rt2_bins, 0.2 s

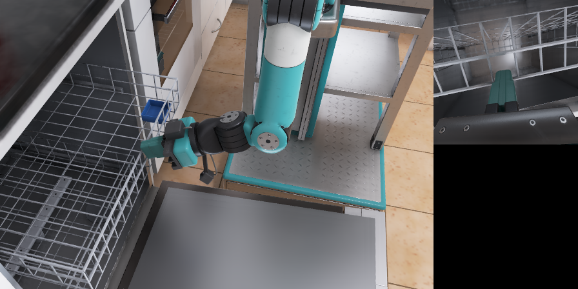R 669 -360 638, 17 -93 -34, 98 18 0, 0. Camera 1191 -89 1288, -65 -16 -74, -24 97 0

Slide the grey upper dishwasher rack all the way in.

0 128 91 128 128 128 128 254
